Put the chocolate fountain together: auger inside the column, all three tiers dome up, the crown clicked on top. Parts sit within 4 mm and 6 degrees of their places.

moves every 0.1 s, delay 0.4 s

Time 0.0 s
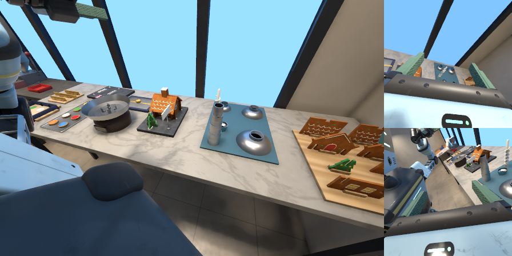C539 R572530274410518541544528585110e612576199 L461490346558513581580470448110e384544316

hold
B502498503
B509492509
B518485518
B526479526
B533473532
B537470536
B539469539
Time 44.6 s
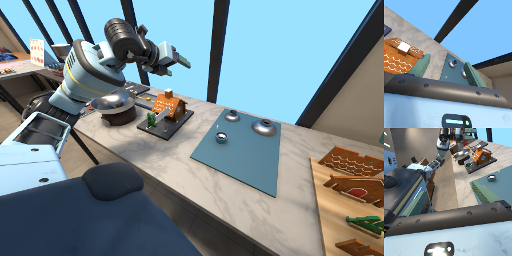C539 R572530274410518541544528585110e612577199 L493535381555549567583461460081e401552329

L509507499502505508500e507490504
L507506499502505508500e505491503
L506506500501504507500e505492503
L505506500501503507500e505491503
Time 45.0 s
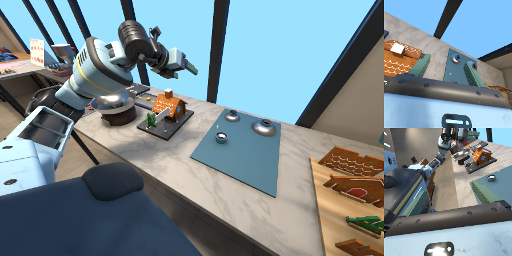C539 R572530274410518541544528585110e612577199 L498539380554555564584473452081e404548331

L504505501502503507500e503492502
L503504501502503506500e502491501
L502504501501503505500e503491501
L501504501501502505500e502494501
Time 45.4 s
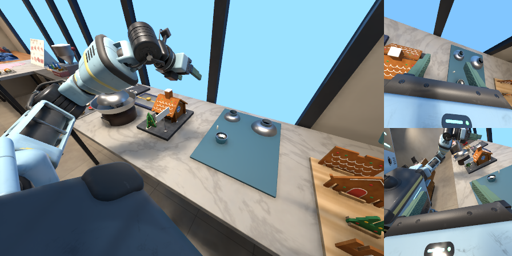C539 R572530274410518541544528585110e612576200 L502541380552559562583484446081e406544332

L501503501501501504500e502495501
L501502501501501504500
L500502501501501503500e500495500
L500503501501501503500e499494500
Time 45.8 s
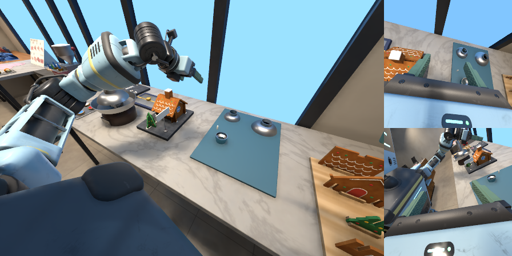C539 R572530274410518541544528585110e612576199 L503543380549562561582493443081e407541333

L500501501501501502500
hold
hold
hold
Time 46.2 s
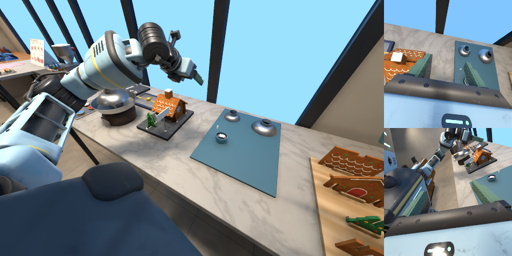C539 R572530274410518541544528585110e612577199 L503545381546564562581498441081e408539333

L510505499
L521510498500501500500
L534517497500502500500
L544522496501503500500
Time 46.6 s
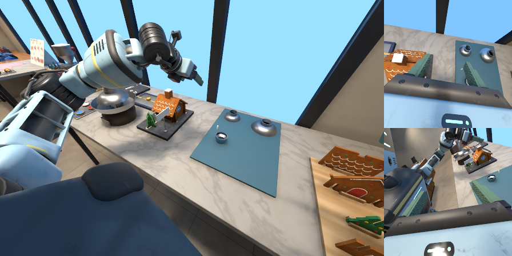C539 R572530274410518541544528585110e612576199 L503544381546564562580500441081e408538333

L549524495502504499500
L551525494502505499500
L551525495501506499500e537508508
L551524495501506499500e537507506
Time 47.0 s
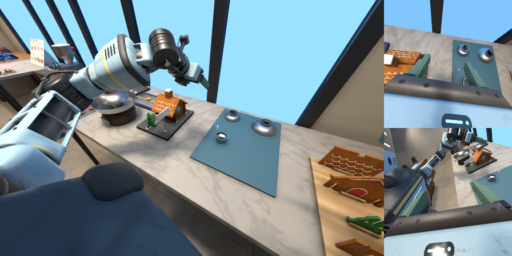C539 R572530274410518541544528585110e612576199 L514550380547564561579500439081e418540337

L550524495502506498500e538510504
L551525494502506498497e539512502
L551524495502506499500
L550524495502506499500
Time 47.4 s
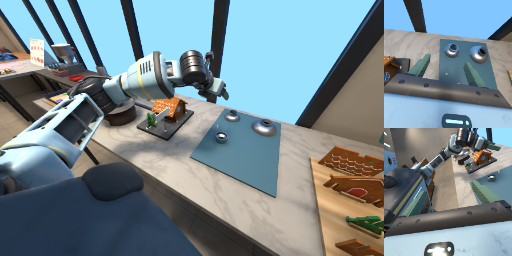C539 R572530274410518541544528585110e612576199 L536560378552562558574500433081e434544341

L550524495501506498500
L550524495501505498500
L548522495502504499500
L545521495502504499500
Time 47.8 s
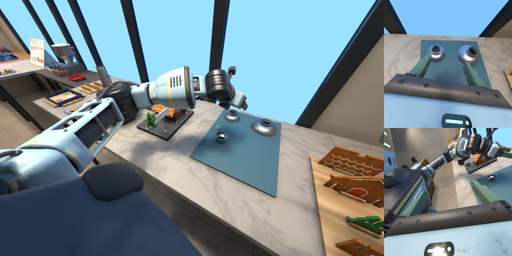C539 R572530274410518541544528585110e612576199 L558571375558560555568500427078e452550341

L537517497501503499500e534505488
L528514498
L517507500
L509504500
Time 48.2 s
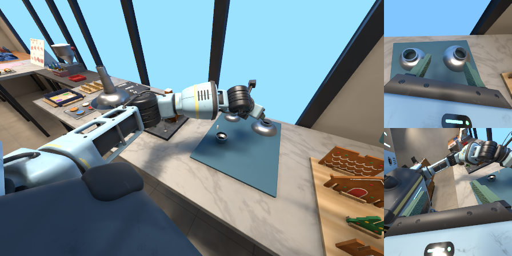C539 R572530274410518541544528585110e612576199 L580581373563558551563500422078e470555336

L503501500
L501501500
hold
hold
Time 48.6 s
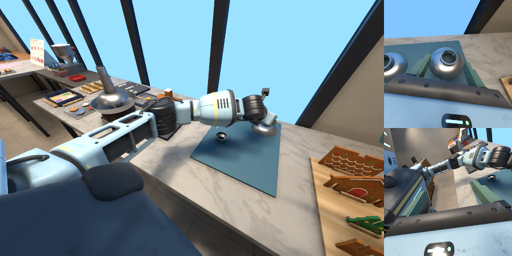C539 R572530274410518541544528585110e612576199 L591586372564558550561500421078e479556332

L504505503
L509509507
L512512508
L511512508
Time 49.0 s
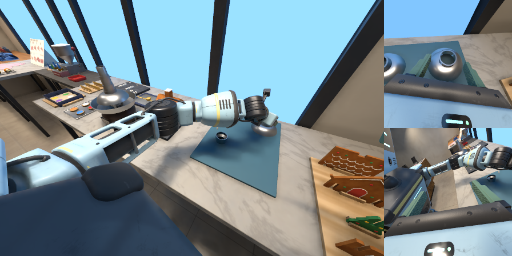C539 R572530274410518541544528585110e612576199 L591587372564558550561500421078e479556332

L508509506
L505505504501500500460
L503503502501500500460
L502502501500500500460
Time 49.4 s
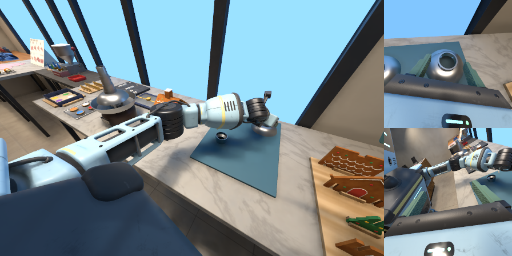C539 R572530274410518541544528585110e612576199 L596592375564558550561500421078e485558329

L501501501500500500460
L500500500500500500490
L500500500500500500490
L500500500500500500490
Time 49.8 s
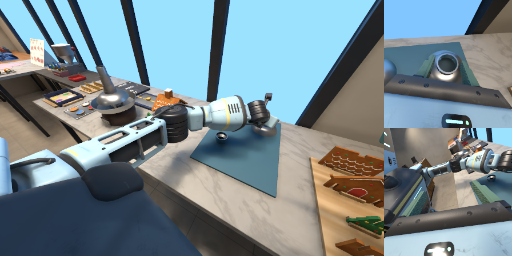C539 R572530274410518541544528585110e612576199 L597593376564558550561501421050e488558327

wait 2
L499490500
L496478501
L486468503
L474466504
L461470506499498499500
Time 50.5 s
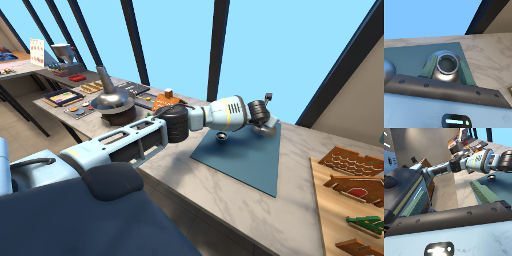C539 R572530274410518541544528585110e612576199 L597593376564558550561501421050e487558327

L452478507499497499500e451491520
L447483508500496500500e449492517
L447482508500495500500e452492513
L447483508500493500500e455493509
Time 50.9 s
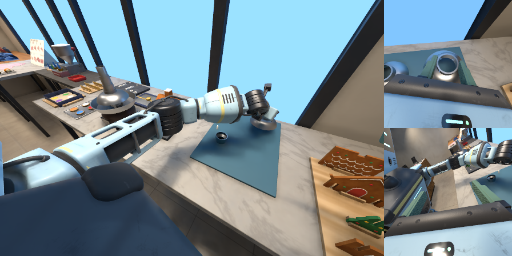C539 R572530274410518541544528585110e612576199 L589580377564557551561501421050e476553334

L446482509499491500500e457492506
L446482509499490500500e457493503
L446483509500490500500e459493501
L446483509500490500500e461492499
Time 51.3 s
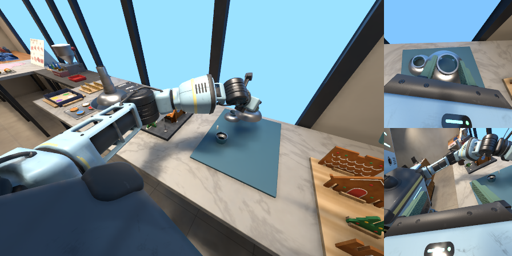C539 R572530274410518541544528585110e612576199 L567572381561557555567500426050e455550340

L446482509500489500500e463492497
L446481509500489500500e464492495
L446483509500490500500e464492493
L446483509500490500500e463492491
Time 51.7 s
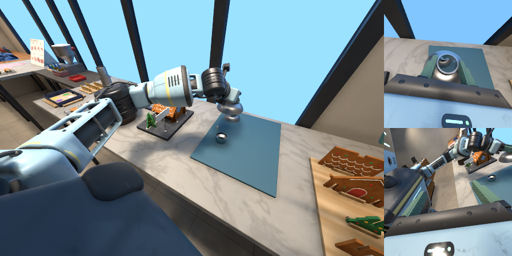C539 R572530274410518541544528585110e612576199 L544565385553557563577500436050e437546341

L446482509500490500500
L446482508499490500500
L446482508499489500500
L446482509500489500500
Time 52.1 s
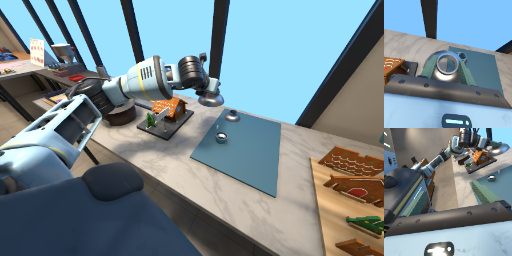C539 R572530274410518541544528585110e612576199 L520557389542557570586500448050e420543338

L446483508500490500500
L446482508500490500500
L447482508500490501500
L446482508500490500500
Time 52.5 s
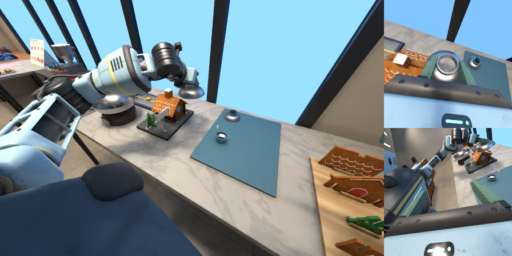C539 R572530274410518541544528585110e612576199 L497549392531558576593499463050e406541332

L446483508500490500500
L446482508500489500500
L446482508500489500500
L446482507500490500500
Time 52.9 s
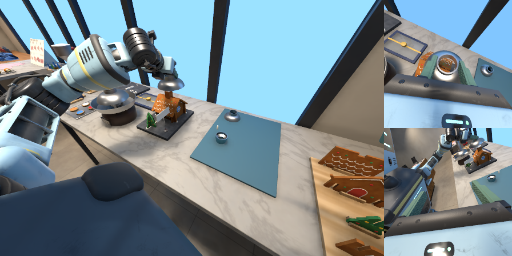C539 R572530274410518541544528585110e612576199 L474542396519558579597500476050e395540325

L446482507501490500500
L446483507500490500500
L446483508500491500500
L446484508500493501500
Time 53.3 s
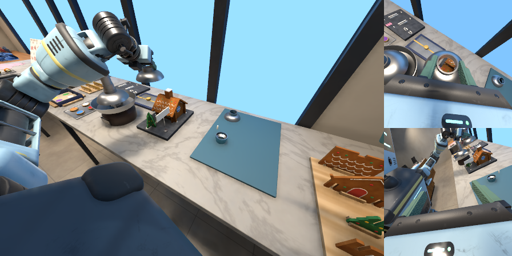C539 R572530274410518541544528585110e612576199 L450534399507558581600499492050e387539319

L446486507500494501500
L448489506501495500500e490502489
L452493506501497500500e490504490
L460501505e491504489
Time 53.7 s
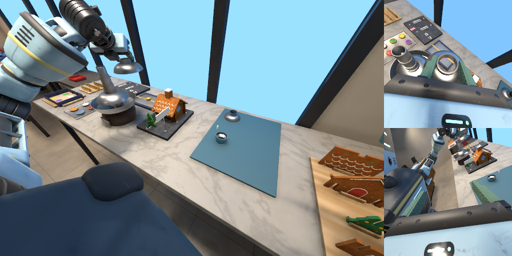C539 R572530274410518541544528585110e612576199 L426527403496558582600499505050e382539313

L471510504
L484517502
L495518500
L500513500
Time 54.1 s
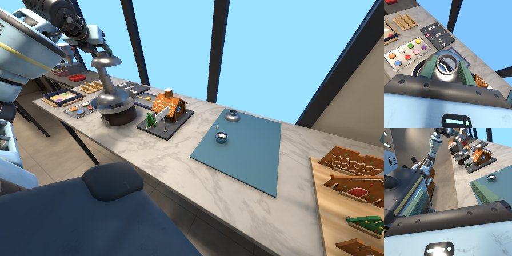C539 R572530274410518541544528585110e612576199 L405523406491557581599499511050e378540309

L500506500
hold
hold
hold
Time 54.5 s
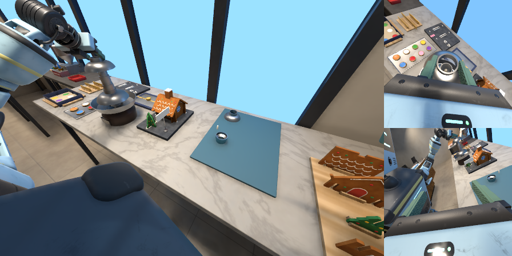C539 R572530274410518541544528585110e612576199 L399530407491557581599500511050e374541304

L501509499
L501518499
L501521499500500501500
L501519500
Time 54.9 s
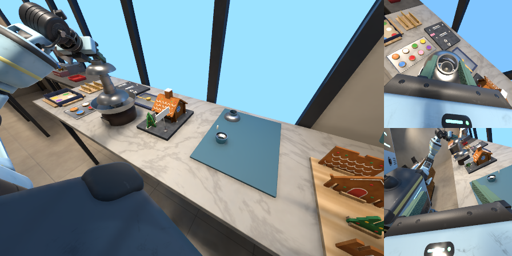C539 R572530274410518541544528585110e612576199 L399531407491557581599500511050e374541304

L500515500
L500511499
L500509499e499503499
L500511500
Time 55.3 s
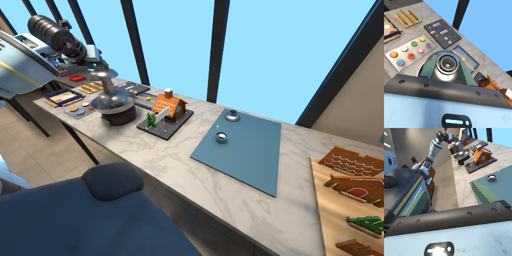C539 R572530274410518541544528585110e612576199 L399539407490557581599501511050e372541300

L500514500
L499517500
L499518499
L499516499
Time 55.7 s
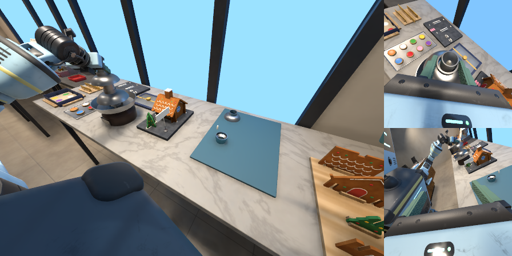C539 R572530274410518541544528585110e612576199 L399544407491557581599500511050e371542299

L499512500
L500508500
hold
hold
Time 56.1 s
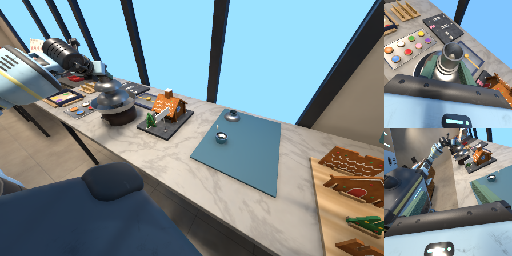C539 R572530274410518541544528585110e612576199 L399551407491557582599500511050e370542296

hold
L500500500500500500500
hold
hold
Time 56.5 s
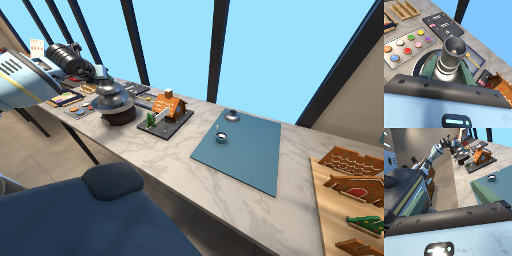C539 R572530274410518541544528585110e612576199 L399552407491557582599501511050e370542296

hold
hold
hold
hold
hold
L500500500500500500525
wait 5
L501495492499500500500
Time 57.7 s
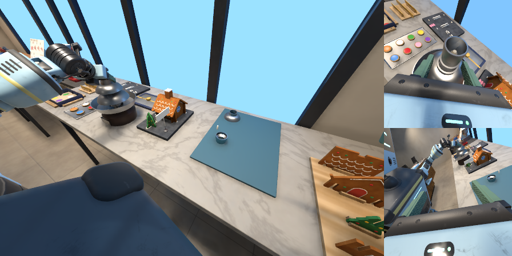C539 R572530274410518541544528585110e612576199 L399553407491557582599501511075e370542296

L502490483
L507484475
L515482473
L528490481
L541499492499501500500
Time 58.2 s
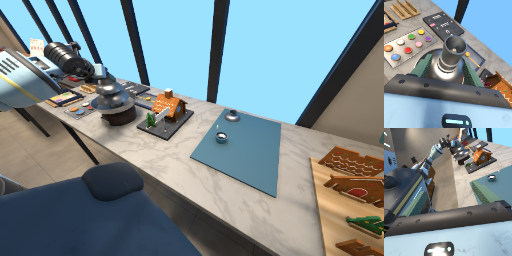C539 R572530274410518541544528585110e612576199 L400550403490558581599501511075e369542294

L550505499499503500500
L554508501499504500500
L556509501500506500500
L556508501500507500500
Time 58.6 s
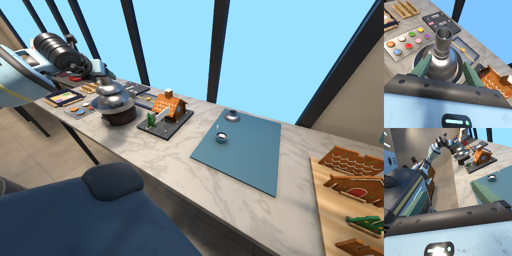C539 R572530274410518541544528585110e612576200 L411546395491558581599501511075e369541295

L556509501499508500500
L556508502499508500500
L556508501499509500500
L556508501499509500500
